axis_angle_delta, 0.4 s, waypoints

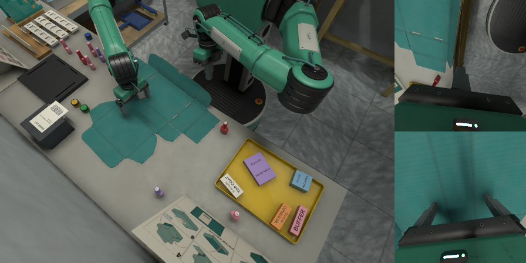R 627 -40 17, 3 1 -100, 100 3 3, 109. L 382 130 105, 16 22 -96, -99 1 -17, 0. Base. Camera 832 481 752, -33 -31 -89, -67 74 -1

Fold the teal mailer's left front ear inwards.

right position: -0.1 0.0 -0.9; rotation: 0.10 -0.99 -0.12 1.3; gripper: 11.0
left position: -0.6 1.0 0.0; rotation: 0.63 0.75 0.19 1.7
base: 0.0 0.0 0.0
